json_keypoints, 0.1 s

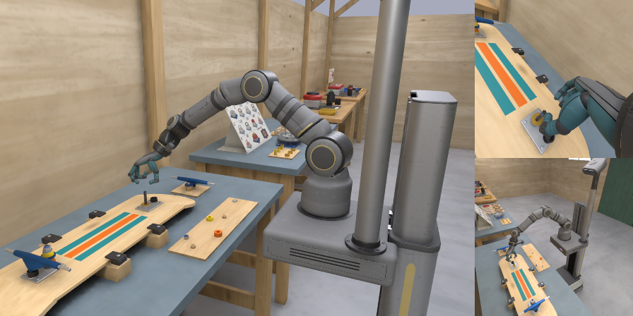R 624 51 134, -8 24 -97, 94 33 0, 19, tips 13 17 91, 14 61 92, 5 37 62. Base. Camera -84 948 559, 38 -88 -29, -92 -40 1
{"arm": {"points": [633.8, 22.6, 249.9, 605.1, 44.9, 133.9, 642.3, 58.1, 133.9], "thumb": [13.4, 16.9, 90.9], "index": [13.7, 61.3, 91.8], "middle": [5.5, 36.6, 62.3]}, "base": [0.0, 0.0, 0.000]}

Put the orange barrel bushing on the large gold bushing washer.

{"arm": {"points": [634.0, 23.0, 254.5, 605.2, 45.4, 138.5, 642.3, 58.5, 138.5], "thumb": [13.3, 17.0, 90.9], "index": [13.4, 61.3, 91.7], "middle": [5.5, 36.6, 62.4]}, "base": [-0.2, 0.0, 0.000]}
